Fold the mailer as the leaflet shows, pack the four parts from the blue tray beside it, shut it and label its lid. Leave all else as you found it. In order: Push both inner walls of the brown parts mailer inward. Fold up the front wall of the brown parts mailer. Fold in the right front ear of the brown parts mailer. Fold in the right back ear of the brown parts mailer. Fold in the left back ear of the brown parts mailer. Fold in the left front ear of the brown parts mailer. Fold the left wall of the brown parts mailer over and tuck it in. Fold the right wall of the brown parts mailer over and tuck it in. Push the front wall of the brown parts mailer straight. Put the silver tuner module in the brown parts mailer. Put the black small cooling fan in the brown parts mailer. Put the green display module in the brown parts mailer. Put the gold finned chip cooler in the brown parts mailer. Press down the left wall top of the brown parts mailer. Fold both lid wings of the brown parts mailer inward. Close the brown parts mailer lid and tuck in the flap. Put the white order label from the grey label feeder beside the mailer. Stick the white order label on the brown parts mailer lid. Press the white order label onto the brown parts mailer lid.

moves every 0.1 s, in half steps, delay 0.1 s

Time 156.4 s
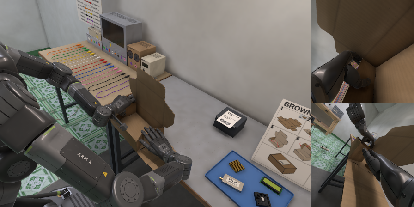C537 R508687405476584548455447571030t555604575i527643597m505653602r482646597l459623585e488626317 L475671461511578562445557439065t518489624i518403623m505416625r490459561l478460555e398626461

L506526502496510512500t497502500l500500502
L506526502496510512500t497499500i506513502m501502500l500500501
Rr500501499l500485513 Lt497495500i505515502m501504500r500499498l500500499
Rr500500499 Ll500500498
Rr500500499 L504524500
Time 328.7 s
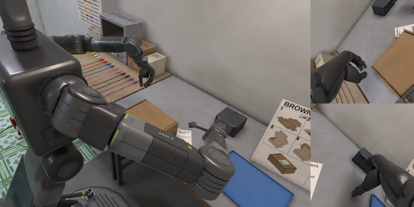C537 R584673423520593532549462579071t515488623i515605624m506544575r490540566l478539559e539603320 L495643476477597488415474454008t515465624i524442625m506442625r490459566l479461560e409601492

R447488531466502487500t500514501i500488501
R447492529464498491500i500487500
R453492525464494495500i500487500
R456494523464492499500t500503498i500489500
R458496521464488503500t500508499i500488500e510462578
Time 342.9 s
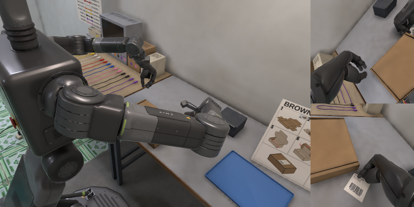C537 R543677429467592479495521598000t505552619i519536619m506545565r490542558l479541553e541598346 L498644475479596483416473452008t515465624i524442625m506442625r490459566l479461560e411601491

Rt510490505i497515506m500498506r500499504l500499504 L572528495474478491500
Rm500499507r500499505l500499504 L572530493474478491500
L570534489474478491500
Rm500500503l501500502 L566540485476478490500
R496500496500500500500m500500502r500500502 L562544481478480490500
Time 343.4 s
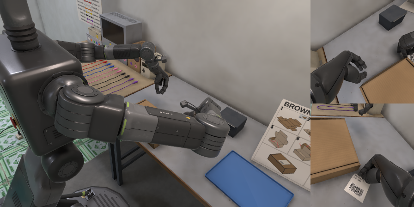C537 R543677429467592479495520598000t505546622i518546624m506544572r490540564l479539558e541598346 L519653473494589455425466443008t515465624i524442625m506442625r490459566l479461560e424609482

Rm500500502 L556548477480482490500
R498500496l500500501 L549550473482484490500
L545554469482484492500
L545554469482484492500
L545552469482484492500
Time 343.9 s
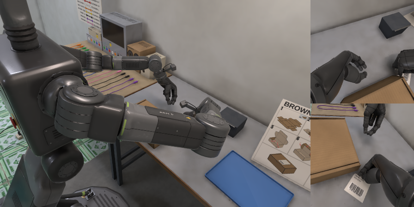C537 R543677429467592479495520598000t505546622i518546624m506544574r490541566l479539559e542598345 L532665467506581441430461440008t515465624i524442625m506442625r490459566l479461560e431614474

L541548471484486492500
L526532479490490496500
hold
L500498496
hold
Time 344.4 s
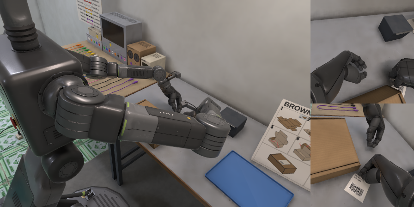C537 R543677429467592479495520598000t505546622i518546624m506544574r490541566l479539559e542598346 L539673463514574434434457438008t515465624i524442625m506442625r490459566l479461560e438617465

hold
hold
hold
L498496496
hold
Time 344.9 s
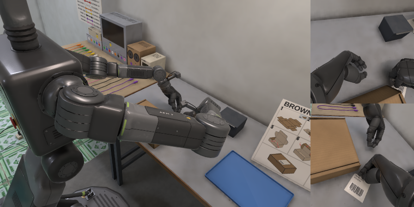C537 R543677429467592479495521598000t505546622i518546624m506544574r490541566l479539559e542598346 L540673463514574434434457438008t515465624i524442625m506442625r490459566l479461560e438617465

L496496496
hold
hold
L498498496
hold
R498498492
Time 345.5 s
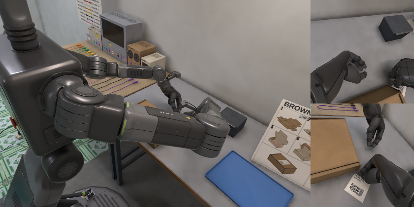C537 R543677429467592479495521598000t505546622i518546624m506544574r490541566l479539559e542598346 L539673463514574434434457438008t515465624i524442625m506442625r490459566l479461560e438617466

R498496490
R498494490
R498496490t510498502i499503501
R498496490i500502501
R498496492
